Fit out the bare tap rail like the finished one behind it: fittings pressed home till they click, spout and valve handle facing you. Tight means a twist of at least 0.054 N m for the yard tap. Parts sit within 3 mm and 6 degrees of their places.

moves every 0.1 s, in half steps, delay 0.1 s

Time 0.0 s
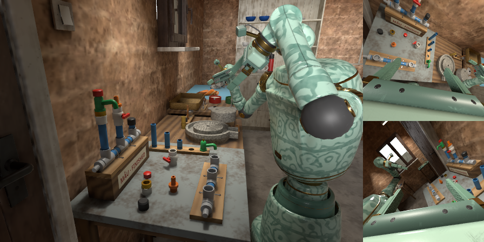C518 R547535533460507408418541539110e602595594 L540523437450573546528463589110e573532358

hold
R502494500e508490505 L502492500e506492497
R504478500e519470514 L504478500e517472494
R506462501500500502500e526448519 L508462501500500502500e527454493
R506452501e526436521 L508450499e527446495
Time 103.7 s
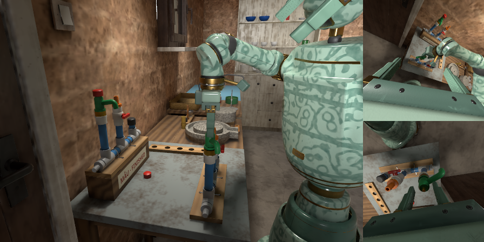C518 R520556401500600500504500400045e538498470 L547489361443573537514464592110e610503305

R501500502500392500500
R501500502500392500500
R500500500500392500500
R500500500500392500500
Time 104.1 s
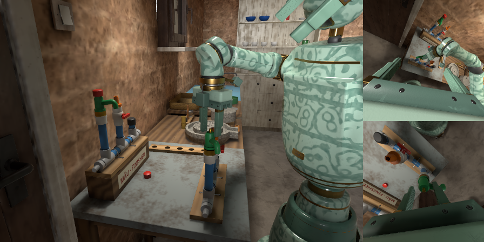C518 R519556401500600500576500436045e536506471 L547489361443573537514464592110e610503305

R502500501500392500500
R502500501500394500500
R502500501500394500500
R502500501500392500500
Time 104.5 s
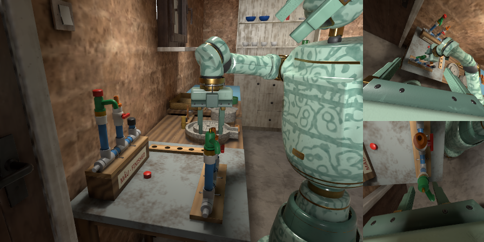C518 R519556401500600500599500512045e536513470 L547489362443573537514464592110e610503305

R502500501500392500500
R502500501498392499500
R502500501498392499500e502540492
R502500501500392500500
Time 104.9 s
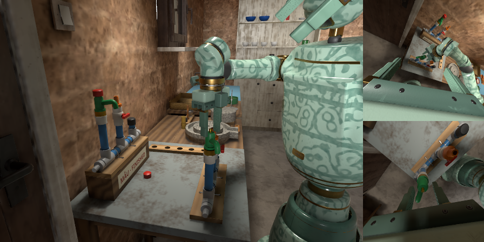C518 R519556401501600500558500582045e536521468 L547489361443573537514464592110e610503305

R502500501500392500500e504522493
R502498501498392499500e501508496
R502498501498392499500e500500500
R500500500500392500500e502504499
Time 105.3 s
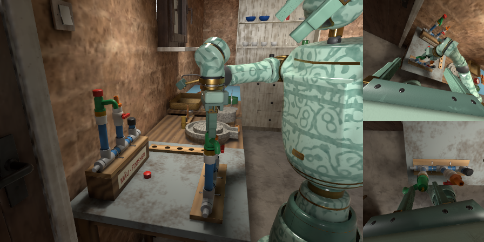C518 R520556401501600500479500598045e536524467 L547489362443573537514464592110e610503305

R500500500498392499500e500502500
R502498501498392499500e499500502
R502498501498392501500e500500500
R502498501498390499500e500500500
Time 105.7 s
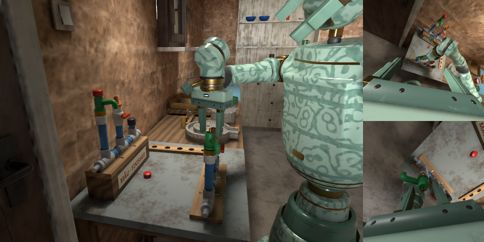C518 R519556401500600500413500550045e537524467 L547489361443573537514464592110e610503305

R500502500500398500500e501502498
R500518500500422500500e501512498
R502532501500450500500
R501524502500476500500
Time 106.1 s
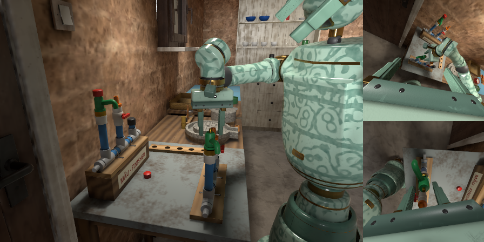C518 R519559401500600501401500485045e537527467 L547489361443573537514464592110e610503305

hold
hold
R502498501498500499460
R500498500498500499460
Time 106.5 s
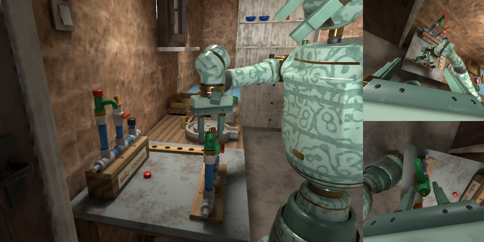C518 R520561401500600501402500479045e537529467 L547489361443573537514464592110e610503305

R500500500500500500469
R502500501
R502500501500506500500
R502500501500532500500
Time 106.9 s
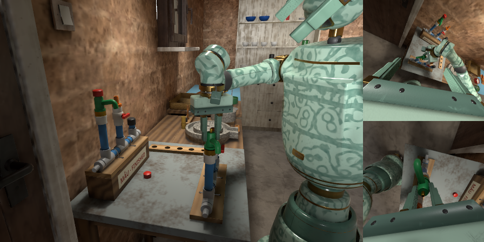C518 R519561401500600500402500479028e537528467 L547489361443573537514464592110e610503305

R502500501500560500500
R500500500502582501500
R500500500502596501500
R500500500502602501500
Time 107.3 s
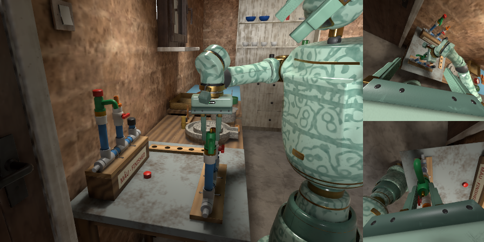C518 R520561401500600500404500529028e536523469 L547489362443573537514464592110e610503305

R499500502502604501500
R499500502502604501500
R499500502502604501500
R499500502502604501500
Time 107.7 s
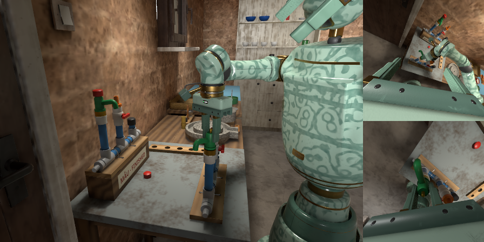C518 R520561401500600500454500589028e535516470 L547489361443573537514464592110e610503305

R499498502502602501500
R499498502502602501500
R499498504502602501500
R501498504504602501500
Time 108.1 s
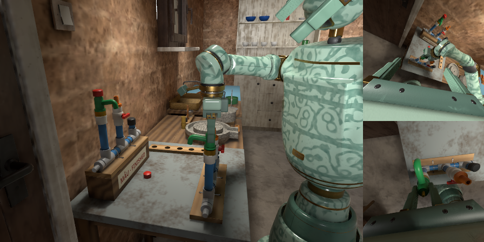C518 R520561400500600499530501595028e535510471 L547489361443573537514464592110e610503305

R501498504504604499500
R501498504502602499500
R501498504502602499500
R501498504504604499500
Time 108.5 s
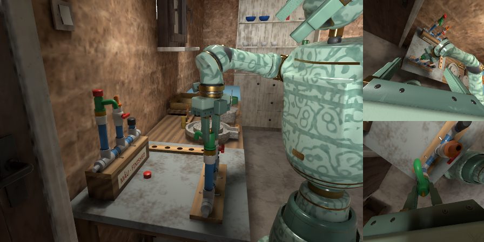C518 R519561400500600499589501545027e537503471 L547489361443573537514464592110e610503305

R503498503504604499500e516458488
R503498503504602499500
R503498503502602499500
R503498503502602499500
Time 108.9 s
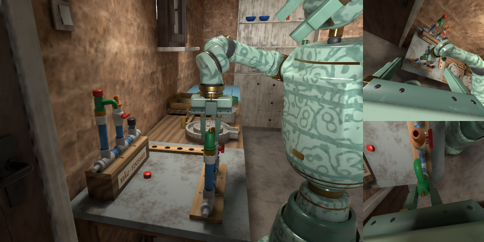C518 R519561400500600499595500468027e539495469 L547489361443573537514464592110e610503305

R503498503502602499500e509484490
R503498503502604499500e503496497
R503498503502604499500e501502498
R505498504501602498500e498502499
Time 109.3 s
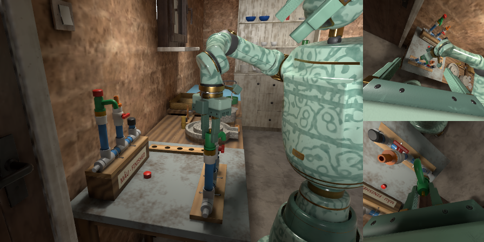C518 R519561401500600500543500410027e541493468 L547489361443573537514464592110e610503305

R506498502501602498500e499502498
R504498501501602498500e501500498
R504498501500602500500e499502498
R504498501500604500500
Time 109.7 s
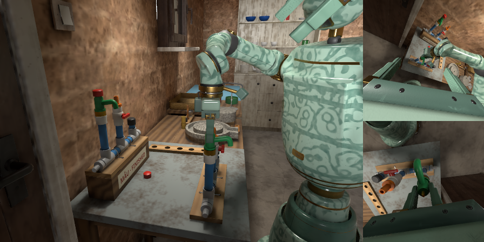C518 R519561401500600500467500406027e541493468 L547489362443573537514464592110e610503305

R504498501500602500500
R504498499500590500500
R504498499500574500500
R502498499500542500500
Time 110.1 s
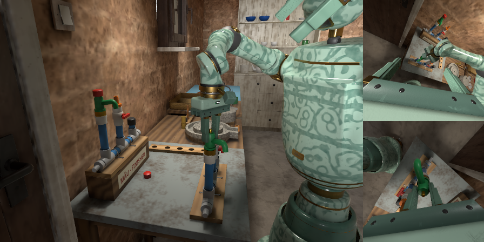C518 R519561401500600500412500452027e543489466 L547489362443573537514464592110e610503305

hold
hold
R502498501498500499518
hold
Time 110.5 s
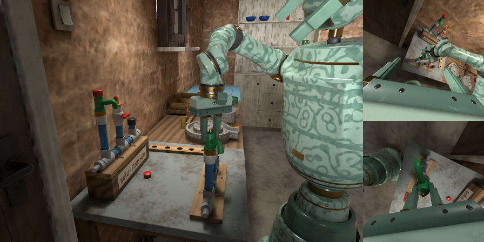C518 R519561401500600501407500462028e544488466 L547489362443573537514464592110e610503305

hold
hold
R502496501500496500500
R502480501500482500500
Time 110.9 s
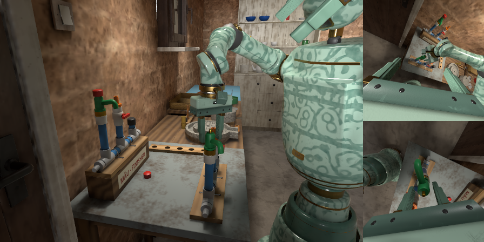C518 R519561401500600500407500462045e544488466 L547489361443573537514464592110e610503305

R500466500500464500500
R500474500500434500500
R502492501500406500500
R499500502500394500500
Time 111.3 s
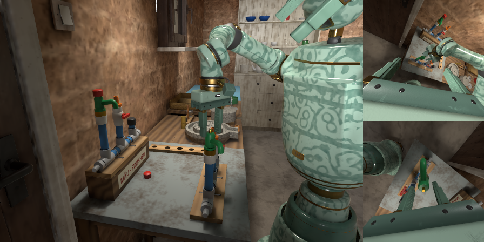C518 R520556401500600500429500430045e542490468 L547489362443573537514464592110e610503305

R499500502500392500500
R502500501500392500500
R502500501500392500500
R502500501500392500500
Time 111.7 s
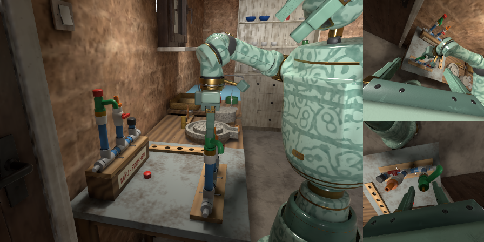C518 R520556401500600500504500400045e538498470 L547489362443573537514464592110e610503305

R500500500500394500500
R500500500500392500500
R502500501500392500500
R502500501500392500500
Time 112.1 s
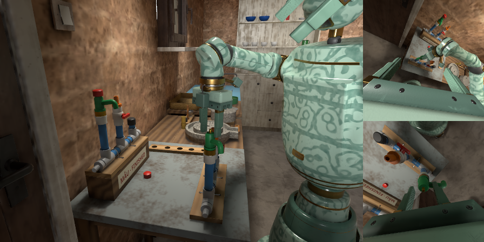C518 R519556401500600500576500435045e536506471 L547489361443573537514464592110e610503305

R501500502500392500500
R502500501500392500500
R502500501498392499500
R502500501500392500500
